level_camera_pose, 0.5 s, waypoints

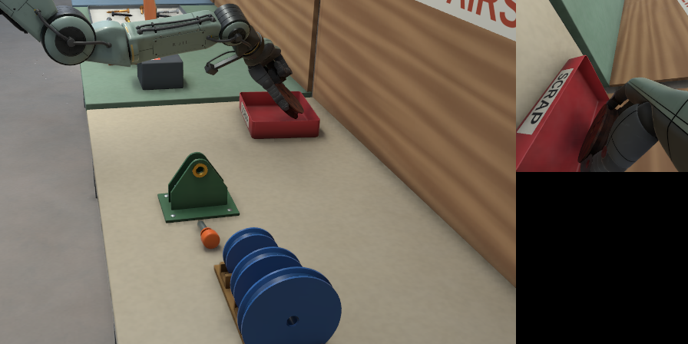R 83 514 1500, 60 80 -3, 4 0 100, 60, tips 20 4 149, 21 111 151, 8 54 76, -14 52 68. Base. Camera 589, 2 43 90, 100 -4 0
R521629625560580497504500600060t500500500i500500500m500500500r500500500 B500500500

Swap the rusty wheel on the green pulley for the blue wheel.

R518637625560580498504500600045t500506500i499495500m500499500
